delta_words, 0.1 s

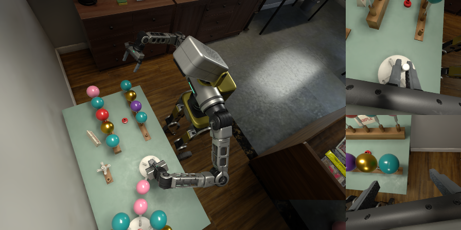R -146 948 826, -40 84 -37, -68 -1 73, 110. L 40 1043 192, -31 77 56, 87 0 49, 11. Base. Camera 1207, 14 89 44, 99 -16 0

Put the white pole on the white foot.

L open 31 B500500500
